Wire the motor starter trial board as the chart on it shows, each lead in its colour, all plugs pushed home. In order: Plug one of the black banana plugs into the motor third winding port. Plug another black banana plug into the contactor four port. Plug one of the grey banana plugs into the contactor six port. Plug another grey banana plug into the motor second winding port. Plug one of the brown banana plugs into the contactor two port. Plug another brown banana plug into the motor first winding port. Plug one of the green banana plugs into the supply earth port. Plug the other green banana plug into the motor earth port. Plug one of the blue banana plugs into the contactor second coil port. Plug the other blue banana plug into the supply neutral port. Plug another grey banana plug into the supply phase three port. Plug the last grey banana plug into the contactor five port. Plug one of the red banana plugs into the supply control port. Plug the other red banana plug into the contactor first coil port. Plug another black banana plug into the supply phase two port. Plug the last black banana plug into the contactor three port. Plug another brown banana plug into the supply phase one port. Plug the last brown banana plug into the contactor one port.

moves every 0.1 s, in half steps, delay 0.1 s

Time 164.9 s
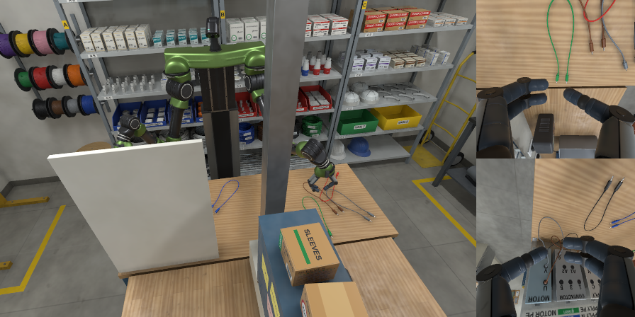C539 R355713496524587456588500548021t500480630i512518631m488519631e388736566 L590725464499599488600501502021t500520630i512482630m488481630e546709542

R500550502e500552498 L500550502e500550498
R500550504e500552498 L500552504e500552498
R500552504e500552498 L500552504e500552498
R500552502e500554498 L500552504e500552498
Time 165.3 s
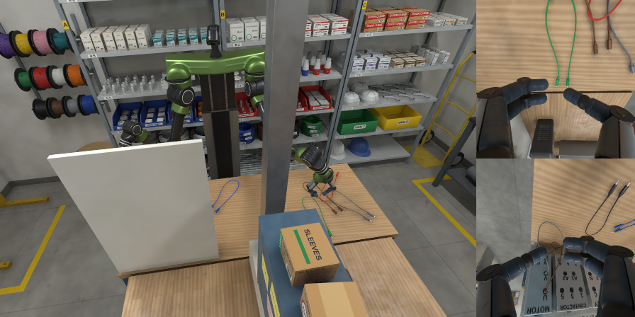C539 R355722496524587456588500548021t500480630i512518631m488519631e388745566 L589734464499599488600501502021t500520630i512482630m488481630e546718542

R500552502e500554498 L500552502e500552498
R500552502e500554498 L500552502e500552498
R500552502e500554498 L502552502e500550498
R500550502e500552496 L502550502e500550498
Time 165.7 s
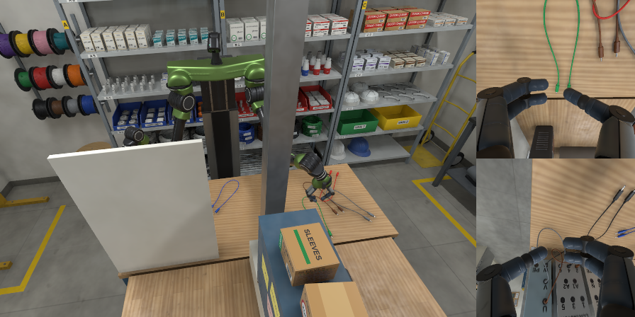C539 R355732496524587456588500548021t500480630i512518631m488519631e388754566 L589744464499599488600501502021t500520630i512482630m488481630e546727542

R500544502e496550492 L502544502e502548496
R502534502e494542488 L500534502e502540494
R502520502e494528490 L500520502e502526496
hold
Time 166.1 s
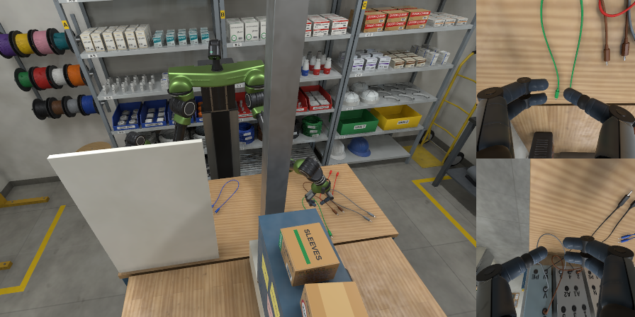C539 R355739496524587456588500548021t500480630i512518631m488519631e387763565 L590752464499599488600501502021t500520630i512482630m488481630e546736542

R500502504
hold
hold
hold
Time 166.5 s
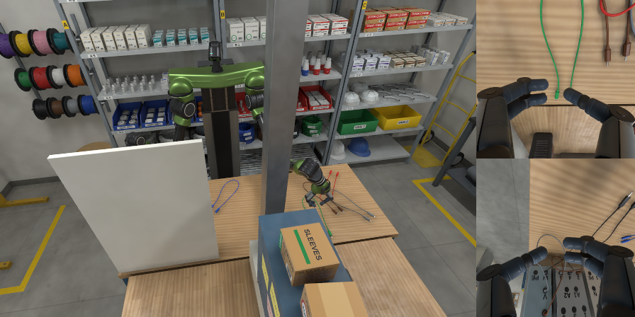C539 R355740496524587456588500548021t500480630i512518631m488519631e387764565 L590752464499599488600501502021t500520630i512482630m488481630e546737542

hold
L502504492
L504510478
L507516456
L509524438
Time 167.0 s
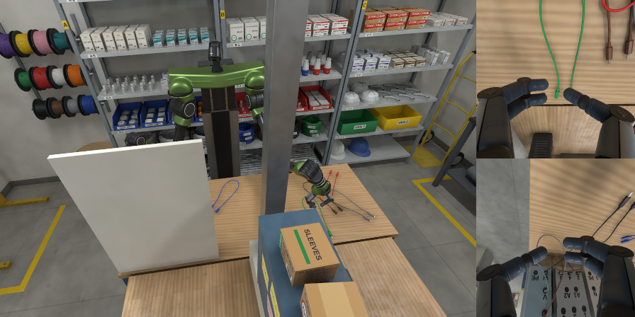C539 R355740496524587456588500548021t500480630i512518631m488519631e387764565 L590753461499599488600501502021t500520630i512482630m488481630e546737541

L511526428500502498500
L511528428
L511524432
L509522438498502500500
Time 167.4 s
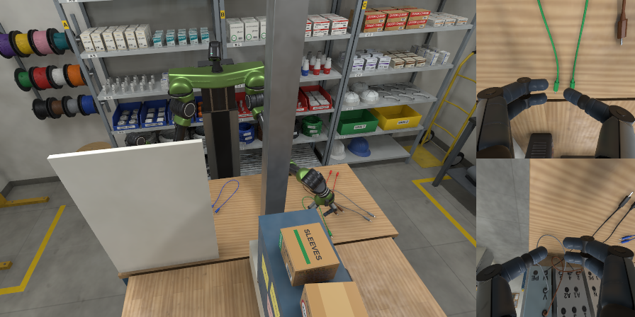C539 R355740496524587456588500548021t500480630i512518631m488519631e387764565 L591757451499599489600501501021t500520630i512482630m488481630e547728535

L507516452
L505512466
hold
hold
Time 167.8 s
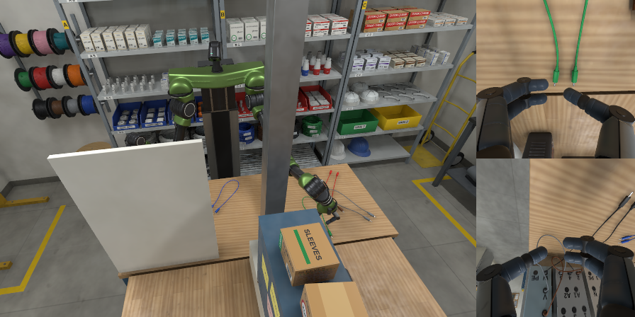C539 R355740496524587456588500548021t500480630i512518631m488519631e387764565 L593761441499599488600501500021t500520630i512482630m488481630e548718529

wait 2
L500498502
hold
L500498502500500502500
hold
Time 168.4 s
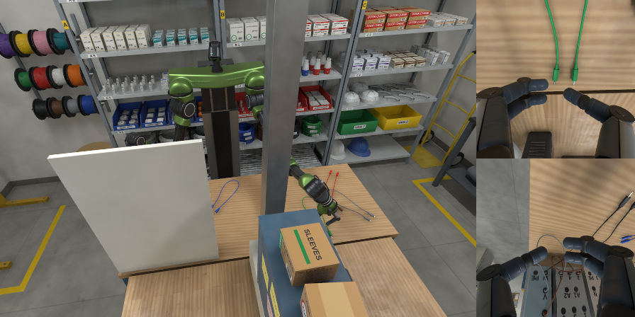C539 R355740496524587456588500548021t500480630i512518631m488519631e387764565 L593761440499599488600501500021t500520630i512482630m488481630e548716529

hold
hold
L500514504500502500500
L500530504
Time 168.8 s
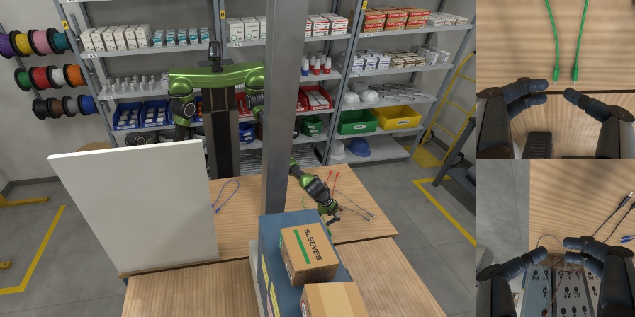C539 R355740496524587456588500548021t500480630i512518631m488519631e387764565 L593761440498599488600502500021t500520630i512482630m488481630e549716529

L500554504498504500500
L500566502498506500500
L500566502
L498558504
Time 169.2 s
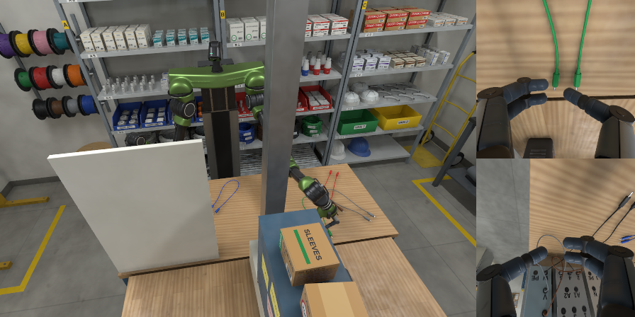C539 R355740496524587456588500548021t500480630i512518631m488519631e387764565 L593768440498599488600502498021t500520630i512482630m488481630e548718530

L498542504
L498532504
L500522502
L500514502
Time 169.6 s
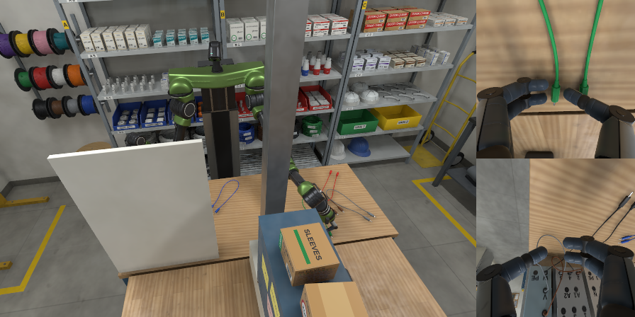C539 R355740496524587456588500548021t500480630i512518631m488519631e387764565 L593777440498599488600502497021t500520630i512482630m488481630e548719530

L500510502
hold
Lt500502501
L498508504
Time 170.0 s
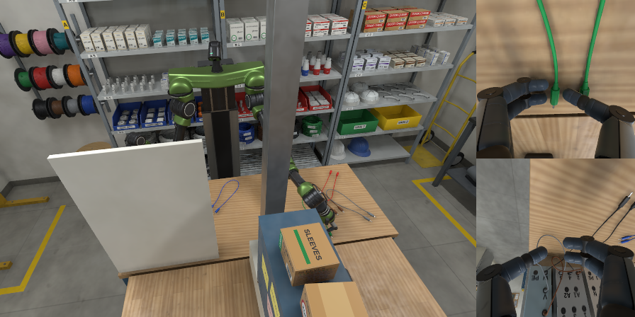C539 R355740496524587456588500548021t500480630i512518631m488519631e387764565 L593778440498599487600501497020t500518629i512482630m488481630e548718530

Li500499501
hold
Lt500503502
Lt500497502i500504501m500505500
L498510504t500497501
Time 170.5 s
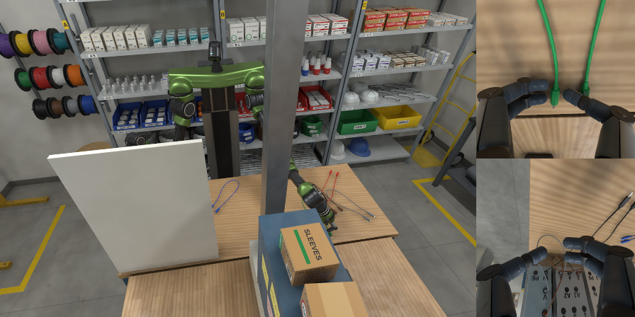C539 R355740496524587456588500548021t500480630i512518631m488519631e387764565 L593778440498599487600501497020t500519628i512482630m488481630e548718530

L498512504t500496501i500505500m500505500
Lt500496501i500505500m500505500
L498512504t500496501i500505500m500505500
Lt500496501i500504501m500505500
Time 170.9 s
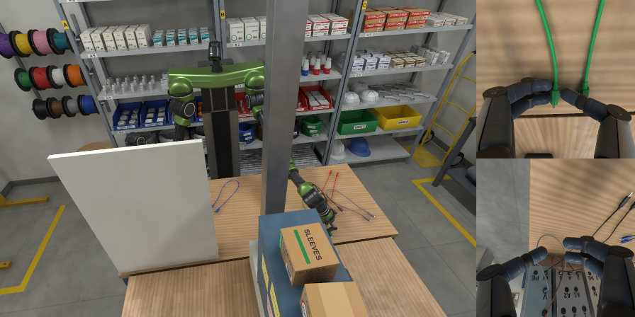C539 R355740496524587456588500548021t500480630i512518631m488519631e387764565 L593778440498599487600501497012t500515628i512486630m488486631e548718530

Lt500501501i500499501m500501500
Lt500497499i500502499m500503498
Lt500493496i500505497m500506496
Lt500489494i500508496m500509495
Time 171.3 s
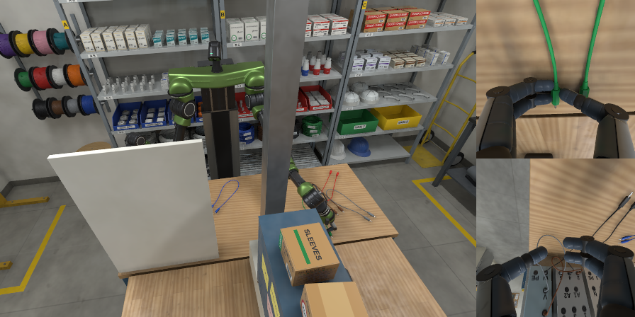C539 R355740496524587456588500548021t500480630i512518631m488519631e387764565 L593778440498599487600501497007t500513628i512489630m488489631e549718530

Lt500490494
hold
hold
L498504506
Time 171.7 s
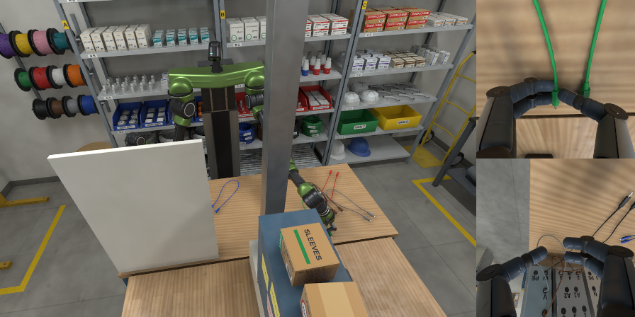C539 R355740496524587456588500548021t500480630i512518631m488519631e387764565 L593779440498599487600502497005t500511627i512490629m488489630e549718530

L498498506
L498484506
L498464504
L496432504498500500500
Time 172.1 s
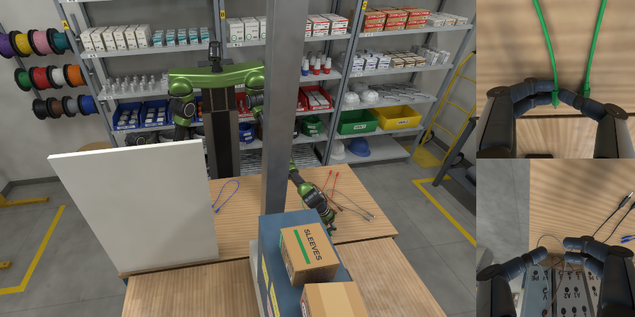C539 R355740496524587456588500548021t500480630i512518631m488519631e387764565 L593778440498599488600502497005t500511627i512490629m488489630e548719530

L492404506496498502500
L484382510492498508500
L478366512490498512500
L472356515488498516500
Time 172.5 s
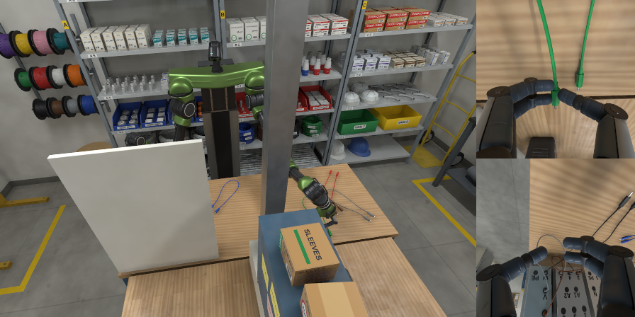C539 R355740496524587456588500548021t500480630i512518631m488519631e387764565 L592767441497599486600502497005t500511627i512490630m488489630e548720531

L468350515488498518500
L464348515486500518500
L458348517486500518500
L448354521482502516500
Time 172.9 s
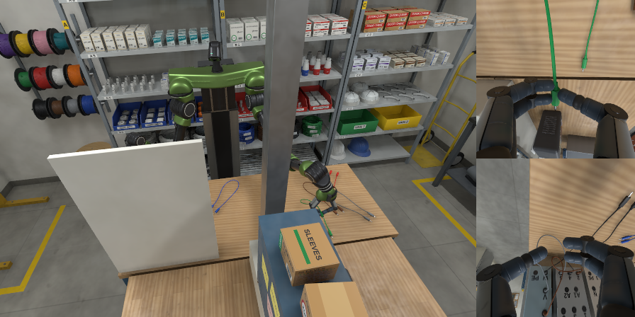C539 R355740496524587456588500548021t500480630i512518631m488519631e387764565 L586740443488597478599512498005t500511627i512490630m488489630e549718530

L436360525476504512500
L423368530470506509500
L411374532462508503500
L405380536456510499500
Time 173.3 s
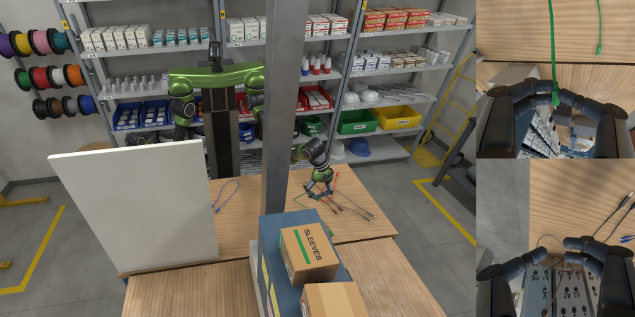C539 R355740496524587456588500548021t500480630i512518631m488519631e387764565 L576716446480592466598519494005t500511627i512490630m488489630e549717529

L399386536450512497500
L391398538446514499500
L383414540446514503500
L373430541450514507500
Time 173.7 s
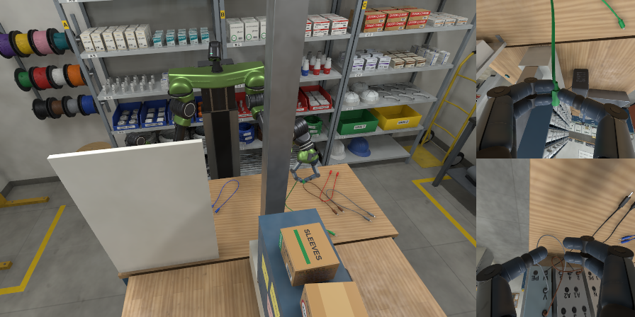C539 R355740496524587456588500548021t500480630i512518631m488519631e387764565 L560697451479579443598514484005t500511627i512490630m488489630e542723530

L365440541452514513500
L359450539454516517500
L357460539456518521500
L355478537463520527500
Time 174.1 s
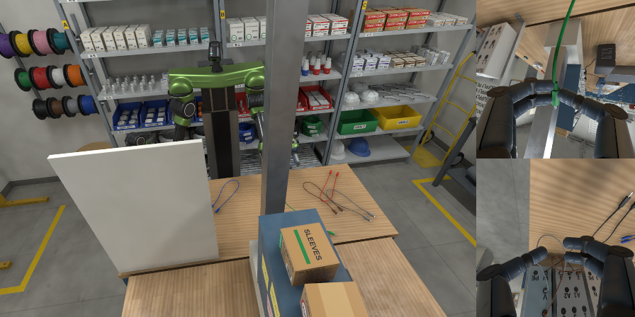C539 R355740496524587456588500548021t500480630i512518631m488519631e387764565 L537686457470559425595513472005t500511627i512490630m488489630e533731533

L355496535471522533500
L355512531477524538500
L355524527483524542500
L354534523491526544500
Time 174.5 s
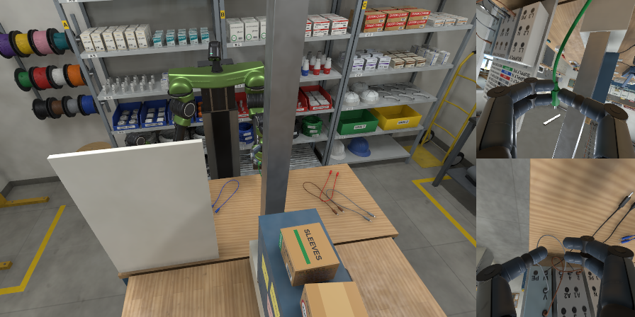C539 R355740496524587456588500548021t500480630i512518631m488519631e387764565 L512683462453537420588522458005t500511627i512490630m488489630e522740540

L358542521499526544500
L364556515511524542500
L370570507523522540500
L374582501535520535500
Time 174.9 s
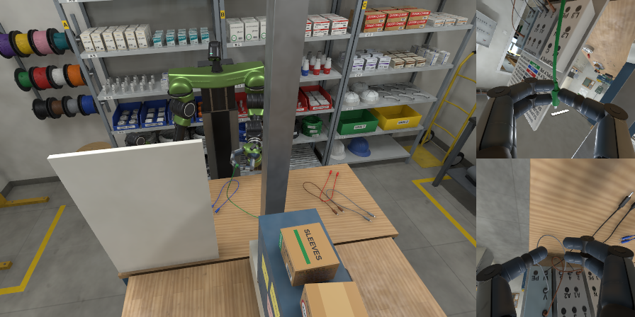C539 R355740496524587456588500548021t500480630i512518631m488519631e387764565 L487690465435521427573542446005t500511627i512490630m488489630e514749549

L378590496543518531500
L384596494549516527500
L390600490554516521500
L400608484560514513500
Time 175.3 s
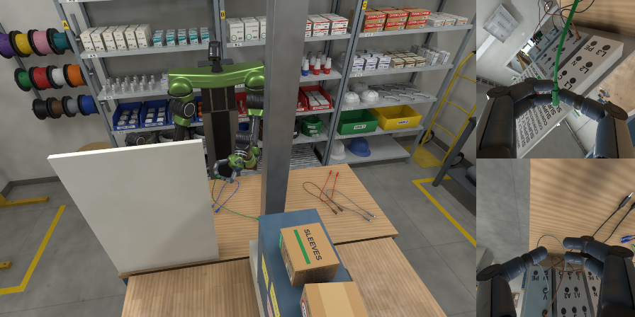C539 R355740496524587456588500548021t500480630i512518631m488519631e387764565 L465704465423522440557566452005t500511627i512490630m488489630e508752553

L410614478562514507500
L419620472562512501500
L425620467560512497500
L433614465554512495500
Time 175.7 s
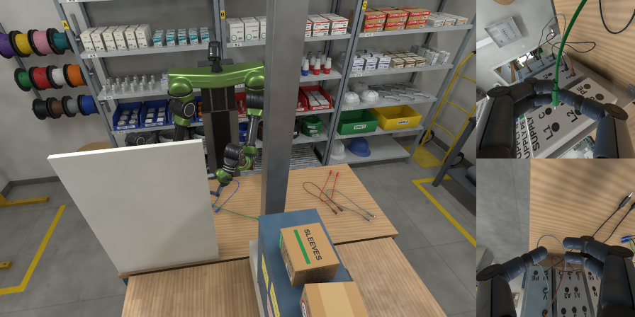C539 R355740496524587456588500548021t500480630i512518631m488519631e387764565 L449724461418536456550583474005t500511627i512490630m488489630e503749550

L441606463546512495500
L459586455534508497500
L475564448522506498500
L493540440512502498500
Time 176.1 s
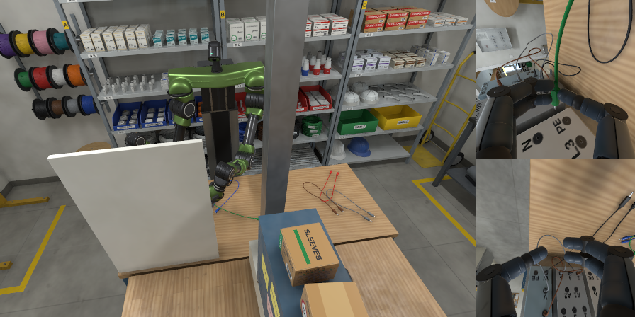C539 R355740496524587456588500548021t500480630i512518631m488519631e387764565 L438743455416548474551586495005t500511627i512490630m488489630e499741543

L505522440
L509510448
L509504462
hold
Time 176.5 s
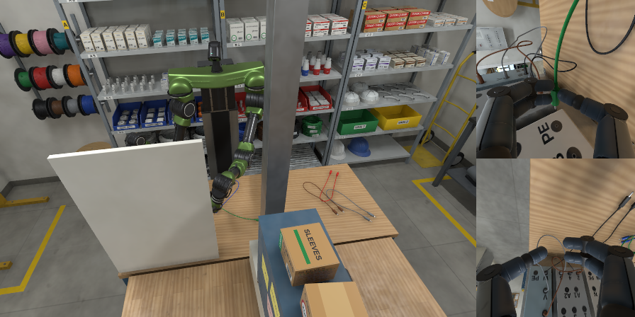C539 R355740496524587456588500548021t500480630i512518631m488519631e387764565 L437749446416550478551586499005t500511627i512490630m488489630e498732536

L504498492
hold
hold
hold
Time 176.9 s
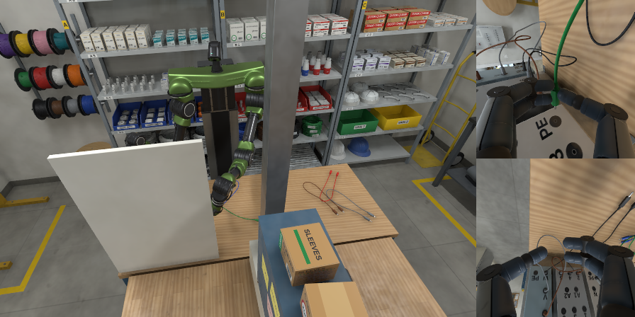C539 R355740496524587456588500548021t500480630i512518631m488519631e387764565 L438749442416550478552586499005t500511627i512490630m488489630e499730535

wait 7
L504498490502498502500
L508498476
L509498470502498502500
L509498470
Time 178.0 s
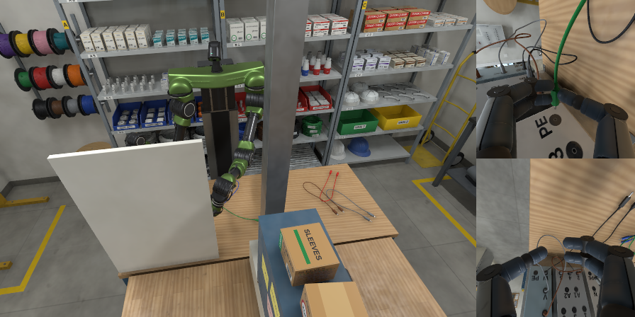C539 R355740496524587456588500548021t500480630i512518631m488519631e387764565 L438749440416550478551586500005t500511627i512490630m488489630e499728533

L508498476
L506498480
L506496482
L506498486500498500500
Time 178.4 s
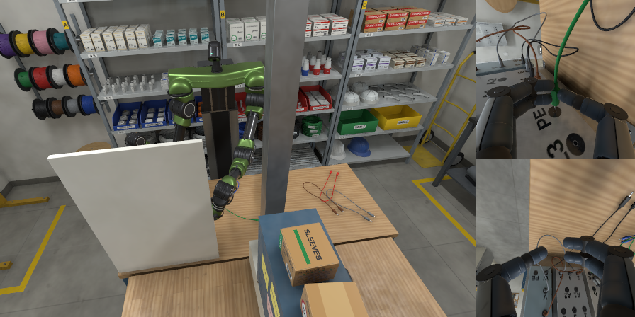C539 R355740496524587456588500548021t500480630i512518631m488519631e387764565 L439749435416550478551586501005t500511627i512490630m488489630e499722530

hold
hold
hold
hold
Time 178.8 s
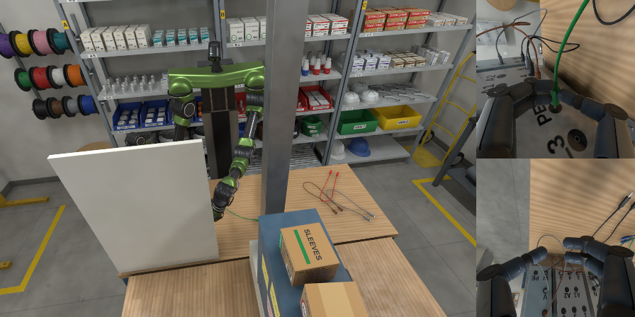C539 R355740496524587456588500548021t500480630i512518631m488519631e387764565 L439749433416550477551586501005t500511627i512490630m488489630e499720529

L502498500
L502498496t500488492i500511494m500512493
L504498490t500487492m500513493
L506498486
L506498484t500487492i500511494
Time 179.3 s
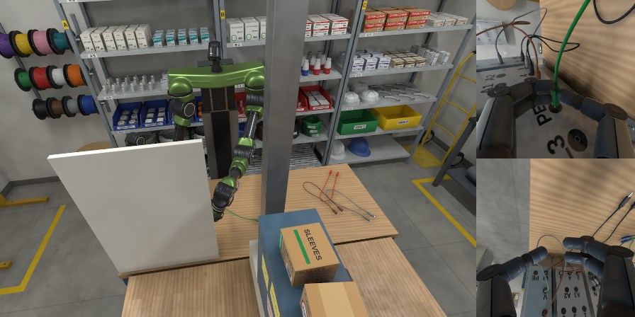C539 R355740496524587456588500548021t500480630i512518631m488519631e387764565 L439749433416550477551586501004t500511626i512490630m488489630e499719528

L508496482
L508496480
L508496480
hold
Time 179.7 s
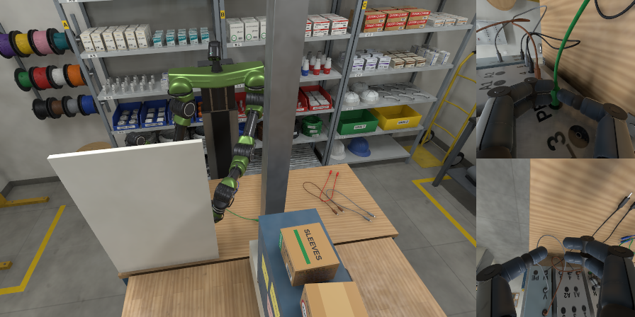C539 R355740497524587456588500548021t500480630i512518631m488519631e387764565 L439749431416550477551586501004t500510626i512490630m488489630e499715526

L504498490
L504498496
L502498500
hold
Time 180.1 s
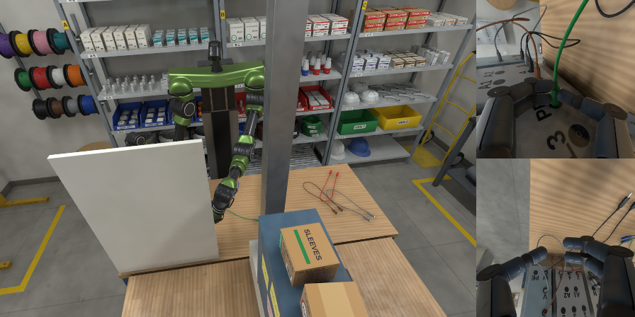C539 R355740497524587456588500548021t500480630i512518631m488519631e387764565 L439749431416550477551586501004t500510626i512490630m488489630e499714526

L502498500
hold
hold
hold
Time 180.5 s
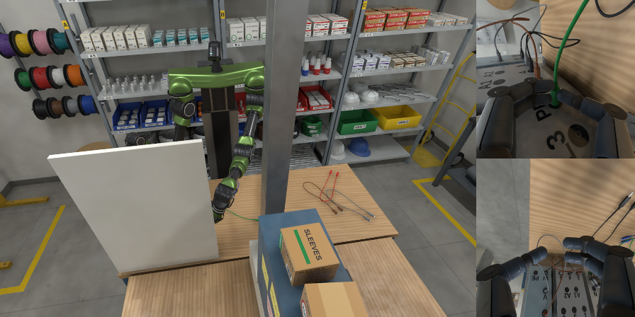C539 R355740496524587456588500548021t500480630i512518631m488519631e387764565 L439749431416550477551586501004t500510626i512490630m488489630e499716527

L502498500i500512493
L502496502t500492496i500507496m500508495
Lt500502500i500498499m500499498
R504498500 L502498504t500508503i500492501m500493500
R516496492500498500500 Lt500509503i500491501m500492500
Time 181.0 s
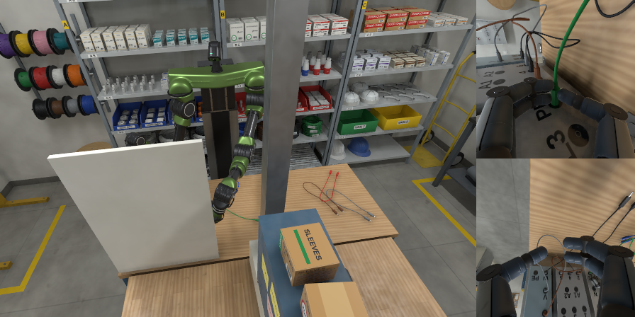C539 R355740496524587456588500548021t500480630i512518631m488519631e387764565 L440749431416550477551586501005t500511627i512489630m488488630e499716527

R532492477502494500500 L502498508t500509503
R559484455504490500500 L500496518t500504501i500497500m500497500
R585478434506486500500 L503494528t500501500
R604474418506482500500 L501494544
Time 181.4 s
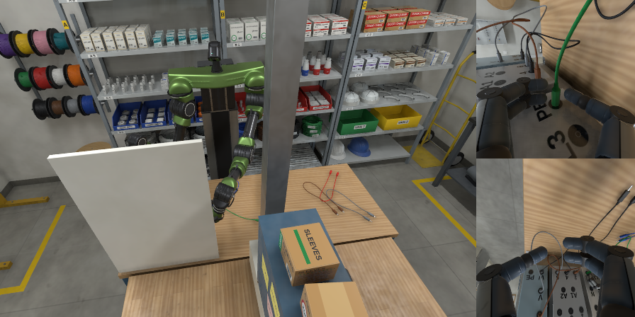C539 R361739491525587458586499551021t500480630i512518631m488519631e388763562 L439749432416550477551586501022t500521630i512481631m488481630e499718528

R614474412508480498500 L503494558t500499500
R618474408508480500500 L503492574
R620472408508480500500 L508490584
R624474412506480502500 L518488586498502500500
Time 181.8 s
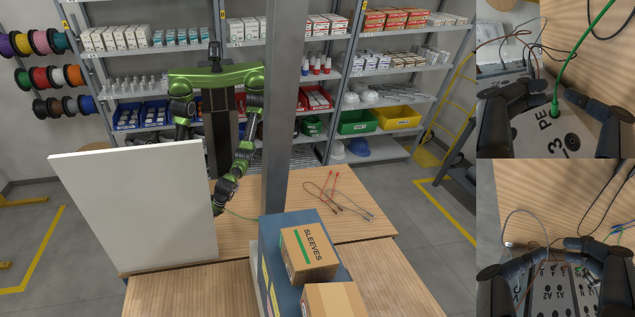C539 R380735476530589466580496560021t500480630i512518631m488519631e392759549 L440748442417550477551586501021t500520630i512481631m488481630e500728533

R626478419506480502500 L536490581496502500500
R633492437506478504500 L569494565492502498500
R637504455506478504500 L601498546486502498500
R644520475508478506500 L629500527482502496500
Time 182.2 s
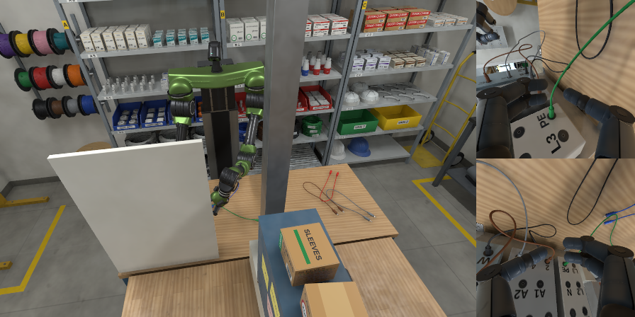C539 R401732463532591474572495569021t500480630i512518631m488519631e402753537 L447747454417550475552586499021t500520630i512481631m488481630e502741542

R648530491508478506500 L640502517480502494500
R650536499508478506500 L648504511480500490500
R650538503506478506500 L650504509480500488500
R650538503506478508500 L650504509482500488500
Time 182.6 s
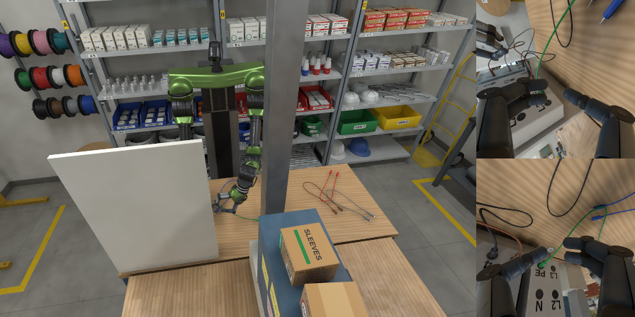C539 R423737460532593482564493577021t500480630i512518631m488519631e414752536 L467747456418549471554583490021t500520630i512481631m488481630e513749548

R650538505506476508500 L650504509482500488500
R650538503504476510500 L650504509482500486500
R650538503504476510500 L650504509482500484500
R652538503504476510500 L650504509482498482500
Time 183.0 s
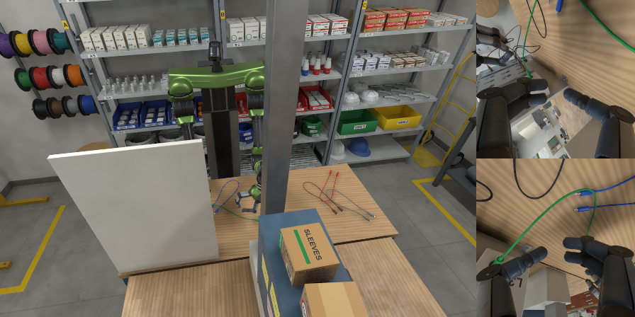C539 R451744460528595490552493585021t500480630i512518631m488519631e426753538 L496748457422552464561577480021t500520630i512481631m488481630e523753553

R650538505502474510500 L648504509484498482500
R650538505502474512500 L648502509486498480500
R650538505500474512500 L648502509486498480500
R650538503500474512500 L648502509486498478500
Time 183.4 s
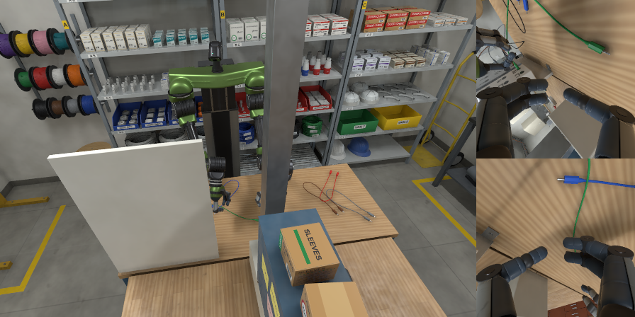C539 R477751461523597496539494592021t500480630i512518631m488519631e438750539 L522749458428556459568568473021t500520630i512481631m488481630e532754556

R648538503498474510500 L648504509488496478500
R642536503498474510500 L646504509490496476500
R634534505498476510500 L644502513490496476500
R608526504498480508500 L635498525491496474500
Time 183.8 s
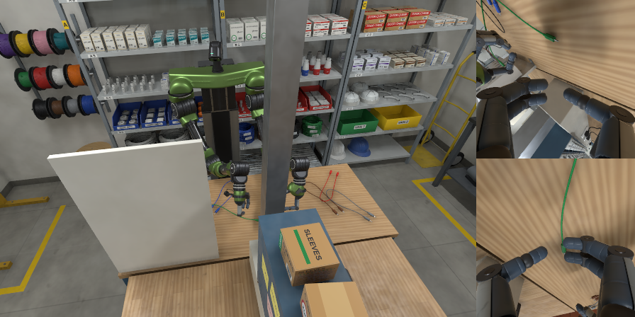C539 R499757461517599499527496596021t500480630i512518631m488519631e450745540 L544750459435560454575558470021t500520630i512481631m488481630e541753557

R578518504498486506500 L621494546491496474500
R542510503498492502500 L602490576493496474500
L584486602495496474500
L572482621497494474500
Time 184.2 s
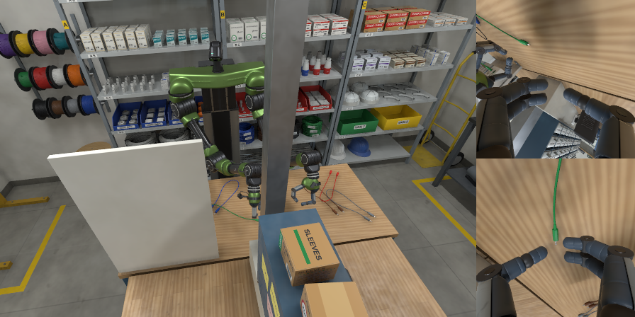C539 R515761461512599500517498599021t500480630i512518631m488519631e458739539 L568750467446567449584544469021t500520630i512481631m488481630e548754561

L565480631497494472500
L563480635499494472500
L563480635501496472500
L563480635503494474500
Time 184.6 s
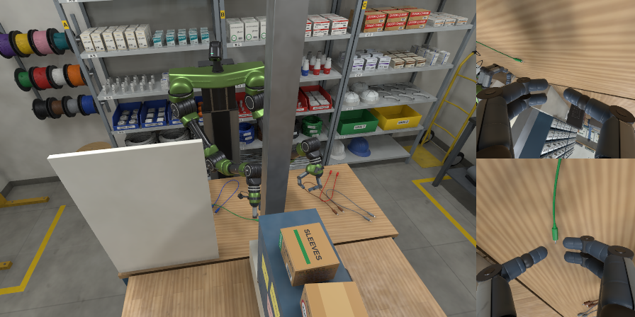C539 R515761461512599500517498599021t500480630i512518631m488519631e459739540 L580747489460574446591529472021t500520630i512481631m488481630e549759572

L561480635503494474500
L561480635505494474500
L561480635507494472500
L559480631509494474500
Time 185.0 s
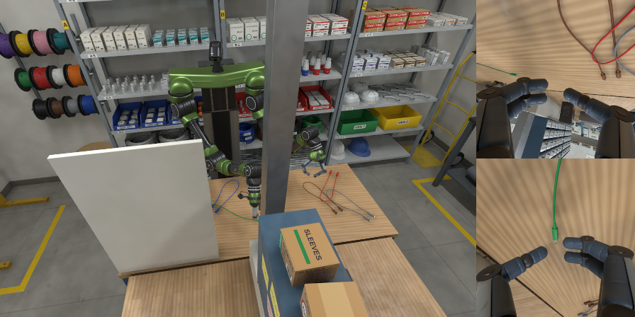C539 R515761461512599500517498599021t500480630i512518631m488519631e459739539 L592744511474580447596515475021t500520630i512481631m488481630e550763582

L554482623510494476500
L544486599508494480500
L531490571506496486500
L517492542504498492500
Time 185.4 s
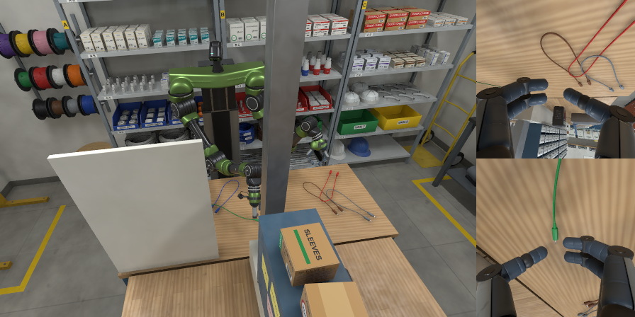C539 R515761461512599500517498599021t500480630i512518631m488519631e459739539 L601742530487585449598503479021t500520630i512481631m488481630e551765589

hold
L500498506502500498500
L498498502
hold
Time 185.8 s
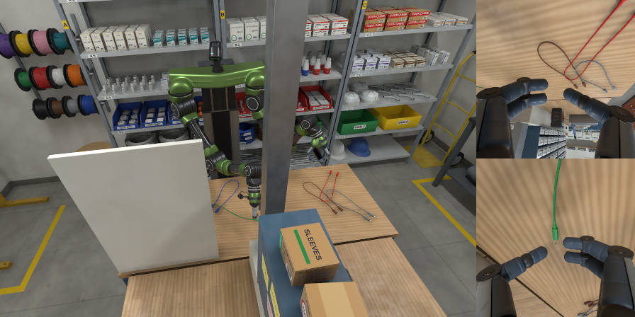C539 R515761461512599500517498599021t500480630i512518631m488519631e458739539 L603741534489586451598500480021t500520630i512481631m488481630e552765591

L498498502
hold
hold
R496498500 L496498500
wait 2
L496498500
hold
